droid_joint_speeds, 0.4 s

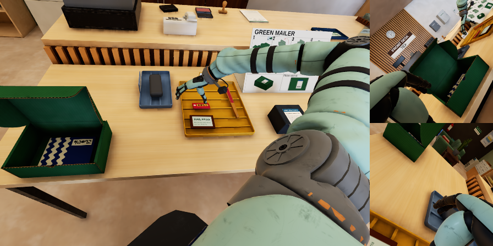R joints 37 98 -53 103 129 -38 -31, 445 -413 891, -1 0 -100, 77 64 -1, 81, tips 13 -16 100, 18 95 101, 4 95 103. L joints 3 80 3 116 132 -50 -33, 431 301 983, 23 -32 -92, -53 75 -40, 81, tips 13 10 103, 17 -89 104, 3 -89 105. Torso joints 238. Base. Head -41 46. Camera 120 -52 1356, 42 -45 -79, -64 -76 9

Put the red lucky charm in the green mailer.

[-0.07, -0.41, 0.23, -1.15, 0.88, -1.11, -1.11, 0.00, 0.000, 0.000, 0.000, 0.000, 0.000, 0.000, 0.000, 0.000, 0.000, 0.00, 0.00, 0.00, 0.00, 0.00, 0.00, 0.00, 0.00, 0.000, 0.000, 0.000, 0.000, 0.000, 0.000, 0.000, 0.000, 0.000, 0.000, 0.000, 0.000, 0.000, 0.00, 0.00]
